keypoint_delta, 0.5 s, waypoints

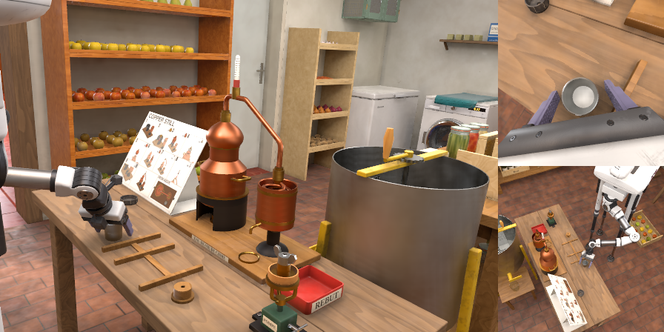R -352 542 1117, 10 81 58, 99 -1 -15, 84. Base. Camera 567, 2 28 96, 100 -6 0

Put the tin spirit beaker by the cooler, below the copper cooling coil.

R500500500507499498493499500 B500500500
